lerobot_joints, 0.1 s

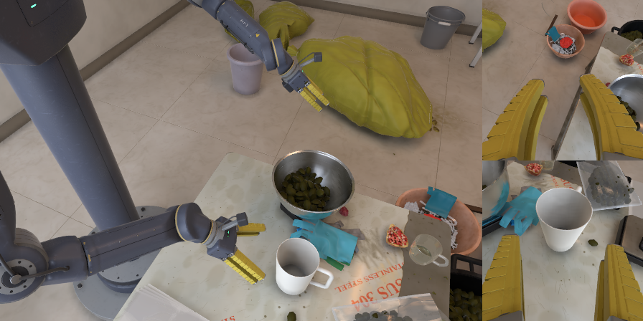R joints 9 28 -52 84 -20 -44 -91, 551 -203 157, 80 5 -59, 6 -100 0, 110. L joints 38 41 -67 83 23 -50 -86, 706 320 287, 72 1 -69, 20 -96 19, 51. Camera 547 -622 979, -8 67 -73, 99 12 0
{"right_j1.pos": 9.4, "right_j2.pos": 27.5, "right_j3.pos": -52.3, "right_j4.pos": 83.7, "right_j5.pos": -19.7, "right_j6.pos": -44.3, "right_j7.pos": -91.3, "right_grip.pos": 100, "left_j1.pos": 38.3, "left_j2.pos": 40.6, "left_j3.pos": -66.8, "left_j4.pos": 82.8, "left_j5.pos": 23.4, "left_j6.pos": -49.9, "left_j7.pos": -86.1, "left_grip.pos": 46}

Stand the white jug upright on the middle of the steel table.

{"right_j1.pos": 8.2, "right_j2.pos": 29.8, "right_j3.pos": -51.9, "right_j4.pos": 90.7, "right_j5.pos": -15.8, "right_j6.pos": -48.9, "right_j7.pos": -92.8, "right_grip.pos": 100, "left_j1.pos": 38.3, "left_j2.pos": 40.6, "left_j3.pos": -66.8, "left_j4.pos": 82.8, "left_j5.pos": 23.4, "left_j6.pos": -50.0, "left_j7.pos": -86.0, "left_grip.pos": 46}
